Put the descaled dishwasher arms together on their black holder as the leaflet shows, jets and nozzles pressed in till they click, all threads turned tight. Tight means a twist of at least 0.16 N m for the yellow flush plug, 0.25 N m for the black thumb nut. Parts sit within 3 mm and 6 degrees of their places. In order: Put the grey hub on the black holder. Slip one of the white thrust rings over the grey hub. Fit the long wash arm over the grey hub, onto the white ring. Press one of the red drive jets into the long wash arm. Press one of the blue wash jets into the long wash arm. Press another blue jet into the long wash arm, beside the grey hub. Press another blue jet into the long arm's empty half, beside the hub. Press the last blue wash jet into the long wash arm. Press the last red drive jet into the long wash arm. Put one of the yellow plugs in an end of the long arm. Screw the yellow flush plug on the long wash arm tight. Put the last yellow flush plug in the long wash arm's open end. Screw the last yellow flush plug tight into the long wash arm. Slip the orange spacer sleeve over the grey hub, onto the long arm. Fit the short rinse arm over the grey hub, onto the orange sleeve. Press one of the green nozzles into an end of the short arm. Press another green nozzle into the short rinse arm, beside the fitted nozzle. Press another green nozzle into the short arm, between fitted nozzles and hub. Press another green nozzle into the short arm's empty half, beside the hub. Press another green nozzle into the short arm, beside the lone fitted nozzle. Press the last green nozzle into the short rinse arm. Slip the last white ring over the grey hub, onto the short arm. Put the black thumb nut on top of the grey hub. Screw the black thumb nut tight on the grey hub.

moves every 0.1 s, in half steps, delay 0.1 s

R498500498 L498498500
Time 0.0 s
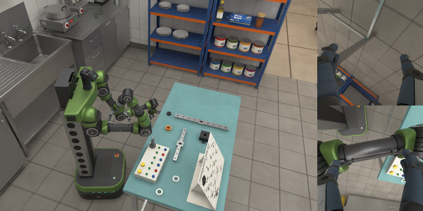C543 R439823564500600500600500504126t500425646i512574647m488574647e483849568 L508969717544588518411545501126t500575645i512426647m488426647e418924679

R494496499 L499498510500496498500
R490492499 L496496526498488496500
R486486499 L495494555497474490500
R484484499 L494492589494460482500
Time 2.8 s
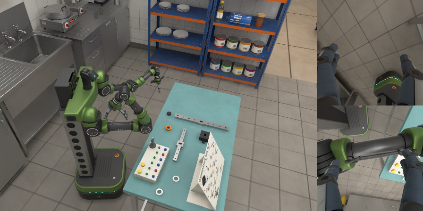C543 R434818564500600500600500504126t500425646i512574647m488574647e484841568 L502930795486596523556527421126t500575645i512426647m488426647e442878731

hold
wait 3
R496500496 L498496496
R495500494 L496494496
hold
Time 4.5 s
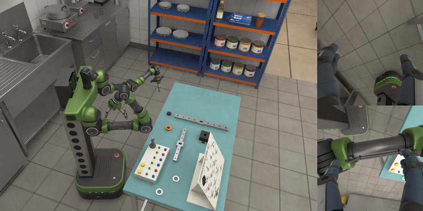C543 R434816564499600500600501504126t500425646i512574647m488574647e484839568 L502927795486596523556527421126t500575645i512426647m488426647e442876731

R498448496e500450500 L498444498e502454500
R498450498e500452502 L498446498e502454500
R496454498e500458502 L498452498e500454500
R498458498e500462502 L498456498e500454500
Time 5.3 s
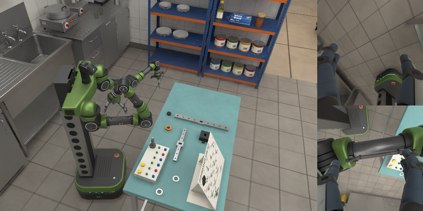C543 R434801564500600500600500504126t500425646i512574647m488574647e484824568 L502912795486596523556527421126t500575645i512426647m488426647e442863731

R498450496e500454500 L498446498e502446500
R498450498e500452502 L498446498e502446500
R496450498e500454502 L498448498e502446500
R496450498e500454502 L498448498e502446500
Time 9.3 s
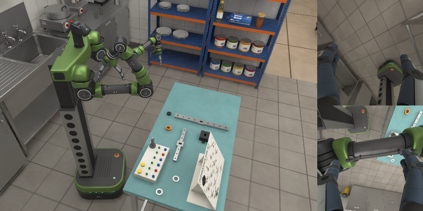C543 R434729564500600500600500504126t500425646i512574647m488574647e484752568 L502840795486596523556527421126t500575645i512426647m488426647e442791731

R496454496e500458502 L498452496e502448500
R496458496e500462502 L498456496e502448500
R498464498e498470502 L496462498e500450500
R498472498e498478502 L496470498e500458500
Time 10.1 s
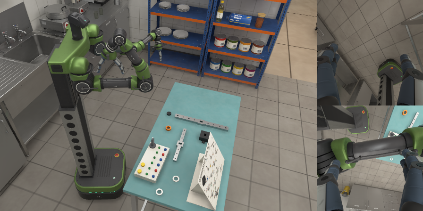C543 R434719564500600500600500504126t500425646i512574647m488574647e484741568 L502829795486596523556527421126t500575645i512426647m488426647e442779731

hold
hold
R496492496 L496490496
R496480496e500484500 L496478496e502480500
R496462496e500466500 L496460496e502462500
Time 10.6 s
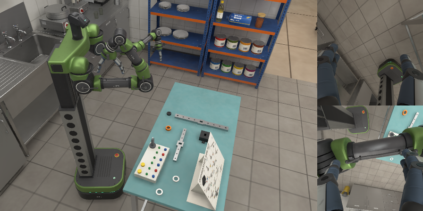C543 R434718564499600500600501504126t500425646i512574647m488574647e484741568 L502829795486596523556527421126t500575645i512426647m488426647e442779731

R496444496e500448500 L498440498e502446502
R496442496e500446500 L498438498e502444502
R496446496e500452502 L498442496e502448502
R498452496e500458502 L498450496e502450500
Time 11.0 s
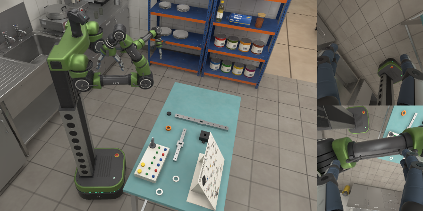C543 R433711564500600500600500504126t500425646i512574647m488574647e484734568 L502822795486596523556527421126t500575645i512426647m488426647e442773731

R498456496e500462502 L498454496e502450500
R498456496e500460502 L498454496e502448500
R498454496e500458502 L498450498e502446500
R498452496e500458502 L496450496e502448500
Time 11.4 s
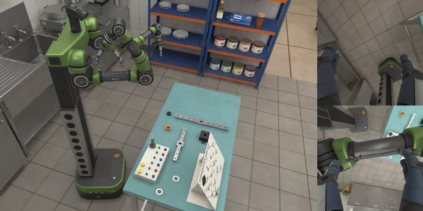C543 R434704564500600500600501504126t500425646i512574647m488574647e484726568 L502815795486596523556527421126t500575645i512426647m488426647e442766731

R496452496e500458502 L496450496e502446500
R496460496e498466502 L496458496e502446500
Le502456500
hold
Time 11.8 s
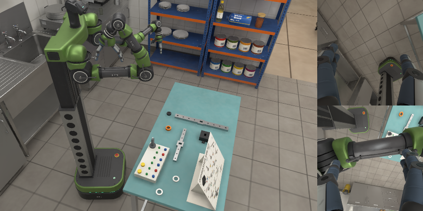C543 R434696564499600500600501504126t500425646i512574647m488574647e484719568 L502807795486596523556527421126t500575645i512426647m488426647e442758731

hold
hold
hold
B500497497
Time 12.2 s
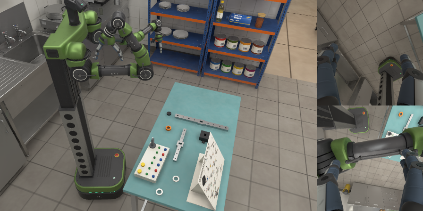C543 R434695564500600500600500504126t500425646i512574647m488574647e484718568 L502806795486596523556527421126t500575645i512426647m488426647e442755731

B502489490
B504477478
L499490488502500500500 B505464467
L502488480 B506453457
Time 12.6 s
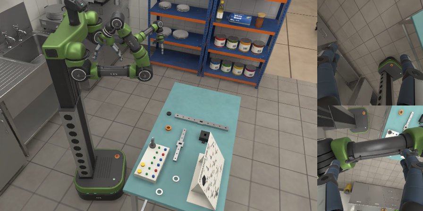C543 R432694560500600499600500501126t500425646i512574647m488574647e484718559 L508807788487596523553526420126t500575645i512426647m488426647e446756724

B507444449
B508438443
R494498497 B508435440
B507434439
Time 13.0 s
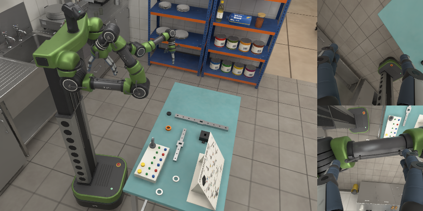C543 R428695525499600500599501486126t500425646i512574647m488574647e478718519 L535806741491596526541527413126t500575645i512426647m488426647e465757689

B507436440
B507441444
B506448451
B505457459
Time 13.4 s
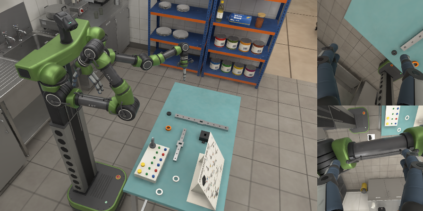C543 R415695491500600500595500470126t500425646i512574647m488574647e464717478 L558806685495596527526527407126t500575645i512426647m488426647e480756645

B505467469
B504480480
B502491491
B504493492
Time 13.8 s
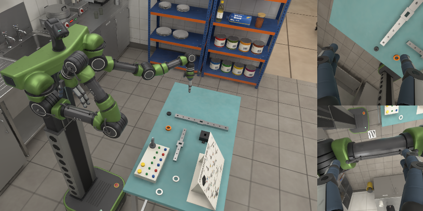C543 R405695470500600501592501461126t500425646i512574647m488574647e453717455 L566805650498596528517528405126t500575645i512426647m488426647e485756620

B510485483
B518474471
B524463460
B529454450
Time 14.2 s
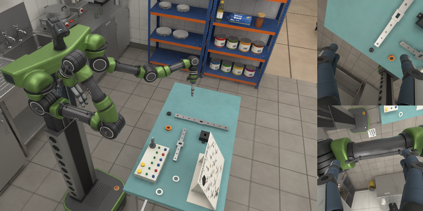C543 R404694469500600499590500457126t500425646i512574647m488574647e450718443 L573807639499597526512526404126t500575645i512426647m488426647e490755607

B532448442
B537444442
B538444441
B537446441
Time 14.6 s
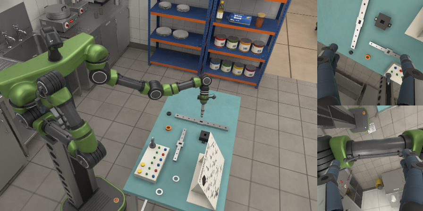C543 R391694435500600500581500442126t500425646i512574647m488574647e431719402 L587805576504596527496527404126t500575645i512426647m488426647e500757560

B533450444
B529456450
B524463457
B518472467
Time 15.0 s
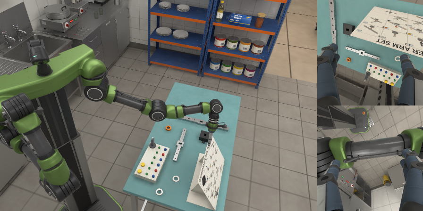C543 R378695405499600501571501430126t500425646i512574647m488574647e413719370 L593806514508596526481528406126t500575645i512426647m488426647e505756513

B510482478
B502492489
hold
hold
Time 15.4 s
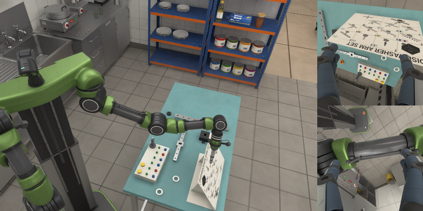C543 R370695393500600501566501425126t500425646i512574647m488574647e406717360 L592805487510596527474528408126t500575645i512426647m488426647e505756495

hold
hold
hold
hold
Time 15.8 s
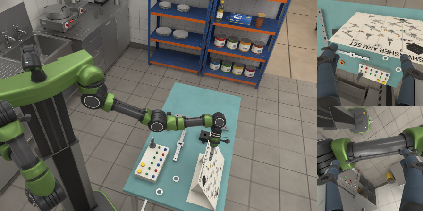C543 R371694399500600500566500425126t500425646i512574647m488574647e405718360 L592806492510596525475527407126t500575645i512426647m488426647e505755496

hold
hold
hold
hold
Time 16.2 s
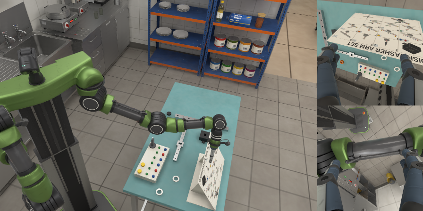C543 R370695395500600501566501425126t500425646i512574647m488574647e405718360 L592806488510596526474528407126t500575645i512426647m488426647e504756495

hold
hold
L494496495
hold
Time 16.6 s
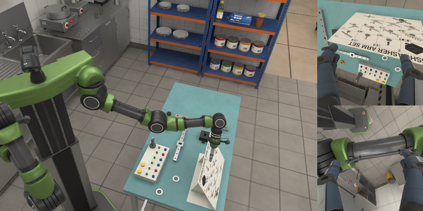C543 R370695397499600500566500425126t500425646i512574647m488574647e405718360 L592806490510596525474527407126t500575645i512426647m488426647e505756496

hold
hold
hold
hold
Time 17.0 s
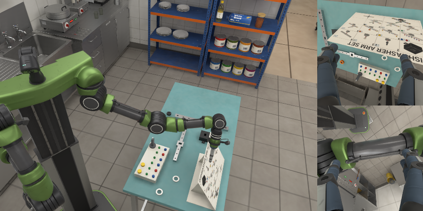C543 R370695396500600500566501425126t500425646i512574647m488574647e405718360 L592806489510596526474527407126t500575645i512426647m488426647e504756496

R496500500
hold
hold
L496496500500498500500t500499500i500501500m500501500
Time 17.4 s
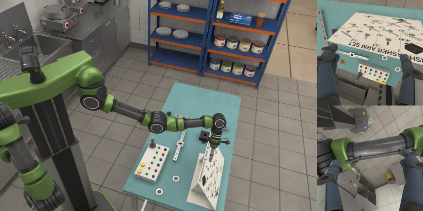C543 R370695397500600500566500425126t500425646i512574647m488574647e405718360 L592806490510596525474527407126t500575645i512426647m488426647e504756496

L496494502498490498500t500491500i500509500m500509500
L495492506494478497500t500488500i500512500m500512500
L491490509489460493500t500489500i500511500m500511500
L489486509485446489500t500489500i500511500m500511500
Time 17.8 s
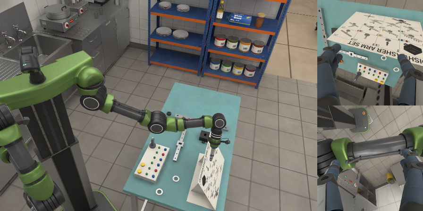C543 R370695397500600500566501425126t500425646i512574647m488574647e405718360 L592806490509596525479526406115t500567646i512435647m488435647e504756496

L487484509483434489500t500489500i500511500m500511500
L485480509481428490500t500489500i500511500m500511500
L485482509481426490500t500489500i500511500m500511500
L485486509483424491500t500489500i500511500m500511500
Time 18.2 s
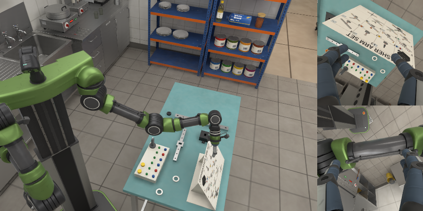C543 R370695397500600500566500425126t500425646i512574647m488574647e405718360 L591804491507598519512519402088t500554646i512448647m488448647e500764499

L487496509483424493500t500489500i500511500m500511500
L487504511484424495500t500489500i500511500m500511500
L487518511484424495500t500489500i500512500m500512500
L487530511486424495500t500488500i500512500m500512500
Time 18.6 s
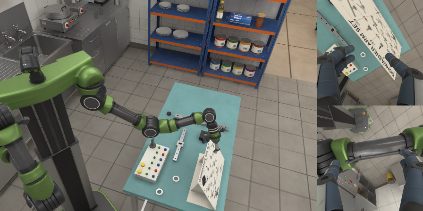C543 R370695397500600500566500425126t500425646i512574647m488574647e405718360 L589803493504599512552508415062t500540646i512461647m488461647e495771500

L485542511486424497500i500508500m500508500
L485548511486426499500t500491498i500507499m500507499
L487554509488432501500t500496500i500504500m500504500
L489556507490442501500t500492498i500507499m500507499
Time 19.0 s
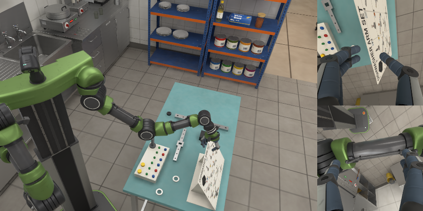C543 R370695397500600500566501425126t500425646i512574647m488574647e405718360 L587809494501600505582502443038t500528646i512472647m488472647e489778500

L492552505494460501500t500482494i500514496m500514496
L494544503496476500500t500496499i500504499m500504499
L494528501t500506502i500497501m500497501
L494514501
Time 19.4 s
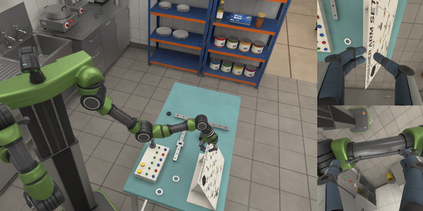C543 R370695397500600500566500425126t500425646i512574647m488574647e405718360 L586817495500600500594500467015t500515642i512483644m488483644e485781500

L496502500
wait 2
Li500499500m500499500
L496498500
L496508500
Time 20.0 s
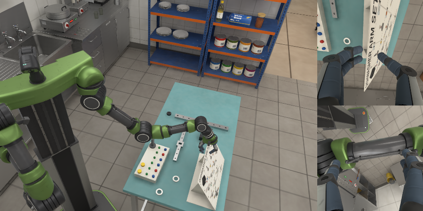C543 R370695397500600500566500425126t500425646i512574647m488574647e405718360 L586820495500600500595500469031t500525645i512476646m488476646e485782500

L496520500
L498538502
L498552502500500498500
L496552502
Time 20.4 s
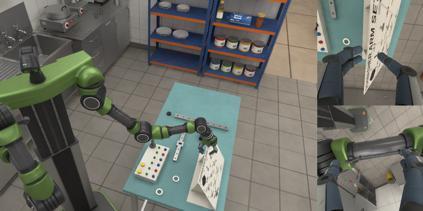C543 R370695397500600500566500425126t500425646i512574647m488574647e405718360 L586823495500600500595500469031t500525645i512476646m488476646e484782500

L496544500
L496526500
hold
hold
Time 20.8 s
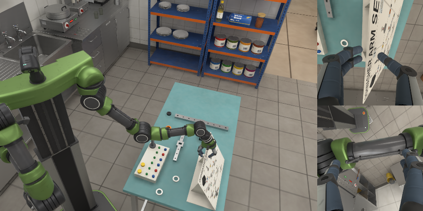C543 R370695397500600500566500425126t500425646i512574647m488574647e405718360 L586831496500600500595500469031t500525645i512476646m488476646e483784500

Lt500496500i500504500m500504500
Li500505500m500505500
Lt500495500
Lt500495500i500505500m500505500
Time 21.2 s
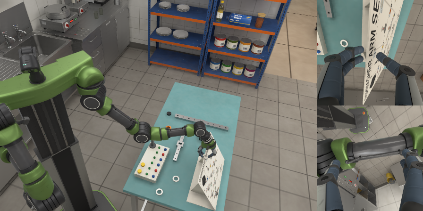C543 R370695397500600500566500425126t500425646i512574647m488574647e405718360 L586831496500600500595500469025t500521645i512479646m488480646e483784500

Lt500495500i500505500m500505500
Lt500495500i500505500m500505500
Lt500495500i500505500m500505500
Lt500495500i500505500m500505500
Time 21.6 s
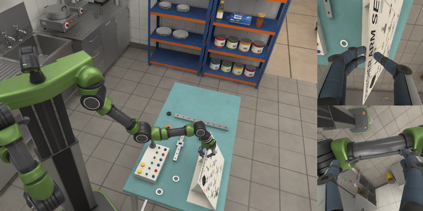C543 R370695397500600500566500425126t500425646i512574647m488574647e405718360 L586831496500600500595500469013t500515645i512485646m488485646e483784500

Lt500495500i500505500m500505500
Lt500495500i500505500m500505500
Lt500495500i500505500m500505500
Lt500495500i500501500m500501500
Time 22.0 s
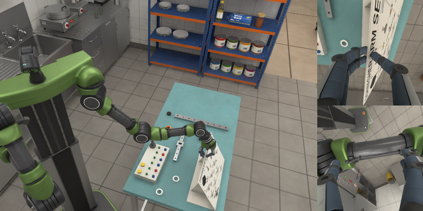C543 R370695397500600500566500425126t500425646i512574647m488574647e405718360 L586831496500600500595500469003t500510645i512489647m488489647e483784500

Lt500495498i500505498m500505498
Lt500485491i500514493m500514493
Lt500477484i500522488m500522488
Lt500476484i500523488m500523488
Li500523488m500523488
L496496500500504500500t500479487
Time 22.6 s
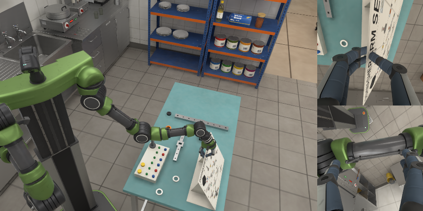C543 R370695397499600500566501425126t500425646i512574647m488574647e405718360 L586831496500600500595500469000t500505643i512491646m488491646e483784500

L498496498500510500500
L498496496500518500500
L499496494500524500500
L499496492500526500500
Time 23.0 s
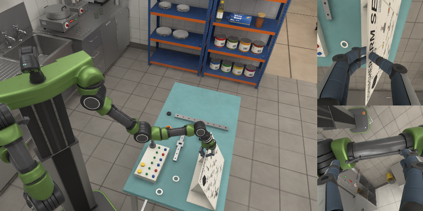C543 R370695397500600500566500425126t500425646i512574647m488574647e405718360 L586831495501600500593499463000t500505643i512491646m488492646e483783500

L499496492500528500500
L499496492500530500500
L499496492500530500500
L499496492500530500500
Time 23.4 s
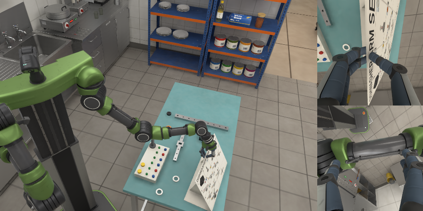C543 R370695397500600500566501425126t500425646i512574647m488574647e405718360 L587831494501600500586500449000t500505643i512490647m488492646e484782501

L499496492500530500500t500479488i500524487
L499496494500526500500
L499498494500520500500
hold
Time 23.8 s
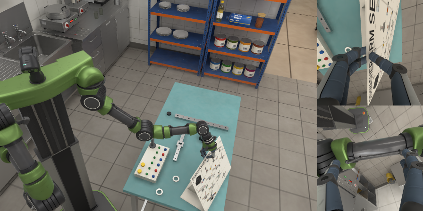C543 R370695397500600500566500425126t500425646i512574647m488574647e405718360 L588831493501600500577499437000t500505643i512491646m488492646e486780501

hold
L496496498500504502500
hold
hold
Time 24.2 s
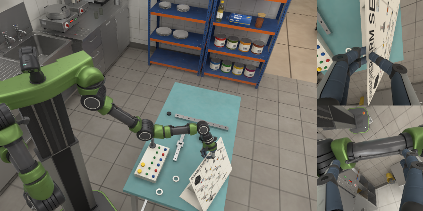C543 R370695397500600500566500425126t500425646i512574647m488574647e405718360 L588831492501600500575500434000t500505643i512490646m488492646e487780501

hold
Lt500489495i500513494m500511495
Lt500501500i500501500m500501500
Lt500501500i500499500m500499500
Lt500502500i500498500m500498500
Lt500503499i500497499m500497499
Lt500509500i500493499m500492499
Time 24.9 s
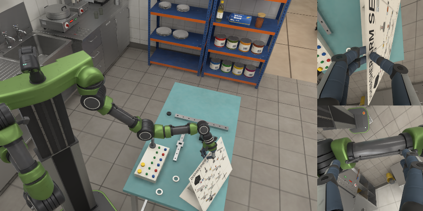C543 R370695397500600500566500425126t500425646i512574647m488574647e405718360 L588831492500600500575500433002t500507643i512488647m488489647e488779501

Lt500511501i500492499m500491499
Lt500508502i500493500m500491500
Lt500505502i500498500m500497501
hold
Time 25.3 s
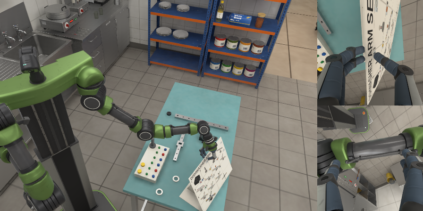C543 R370695397499600500566501425126t500425646i512574647m488574647e405718360 L588831492500600500574500433020t500518644i512480646m488481646e488779501

L496490500i500502500
L496476500m500501500
L496462500
L496454500
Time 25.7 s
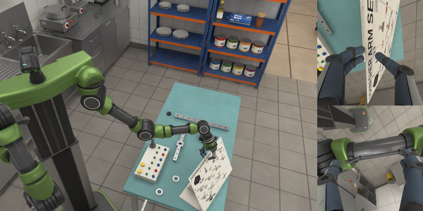C543 R370695397500600500566500425126t500425646i512574647m488574647e405718360 L588829492500600500574500433022t500520645i512481646m488480647e488779501

L489454507500498500500t500509500i500492500m500492500
L473458516500496500500t500510500i500490500m500491500
L449466535500494500500
L417472557500490500500t500504500
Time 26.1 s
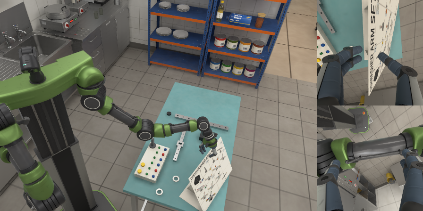C543 R370695397499600500566501425126t500425646i512574647m488574647e405718360 L586822494500600500575500434036t500528646i512474646m488474647e487779502

L392480576500488500500
L375488587500486500500
L367494592500484500500
L366496594500484502500
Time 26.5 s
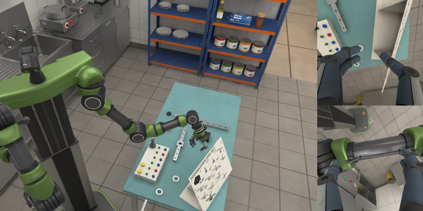C543 R370695397499600500566501425126t500425646i512574647m488574647e405718360 L570819505501600500579499439041t500530646i512471646m488472647e476789505

L364498594500484502500
L366498594500484502500
L366500594500484502500
L366500596500484502500
